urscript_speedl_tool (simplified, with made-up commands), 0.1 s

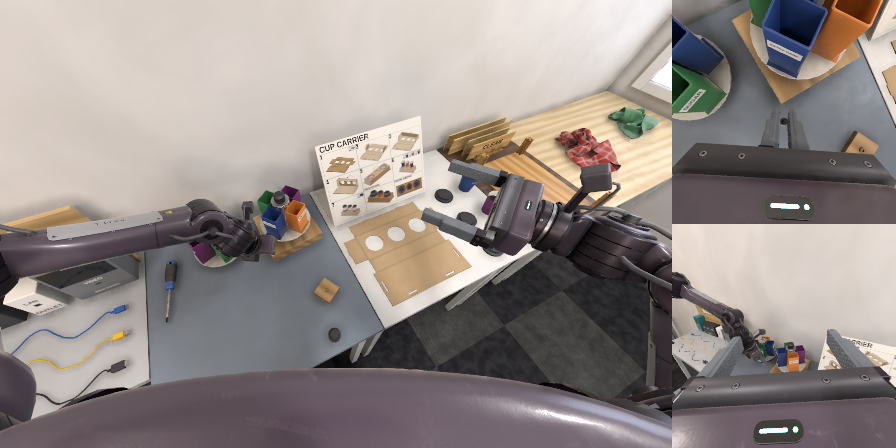R 172 295 276, -84 7 54, 54 -4 84, 110. L -211 652 378, 4 91 41, 100 0 -9, 9. Base. Camera 790, 0 81 58, 100 0 0

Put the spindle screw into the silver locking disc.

right: speedl(in_tool([0.000, 0.000, 0.000, 0.00, 0.00, 0.00]), a=5)
right: rq_move(0)
left: speedl(in_tool([0.120, -0.270, -0.026, 0.09, -0.01, -0.21]), a=5)
left: rq_move(255)
set_base([0.000, 0.000, 0.00])
